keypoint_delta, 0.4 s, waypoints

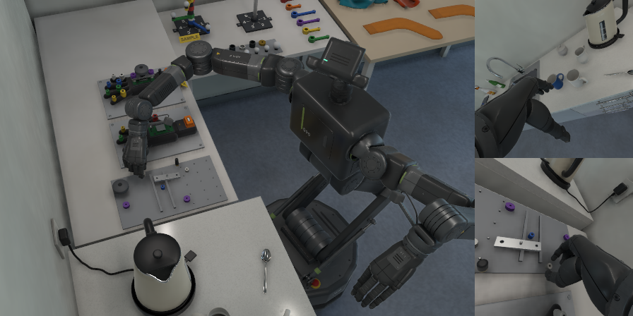R -278 1370 1015, 0 100 -5, -9 -5 -99, 13, tips 15 27 125, 15 66 125, 6 44 74, -9 40 66, -22 39 60. L 356 1052 479, 0 100 0, 83 0 55, 96, tips 15 12 123, 21 -106 124, 4 -106 125, -13 -107 122, -28 -104 102. Base. Camera 2250, 3 78 62, 100 -4 0

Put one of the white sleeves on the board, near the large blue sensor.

R500509499500501505499500496t500500500i500499500m500500500r500500500l500500500 L500500500
